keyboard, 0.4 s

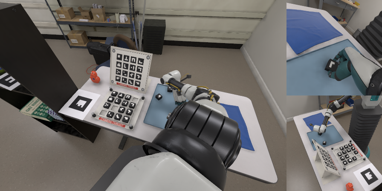R 288 703 487, 20 98 5, 23 0 -97, 23, tips 16 19 125, 15 71 126, 6 43 74, -10 41 66, -21 40 59. Base. Head -50 51. Camera 732, 0 78 62, 100 0 0

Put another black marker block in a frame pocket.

> r20 x17 thumb 1 16 -4 index 2 -20 -5 middle 0 0 -3 ring 0 0 -3 little 1 0 -3
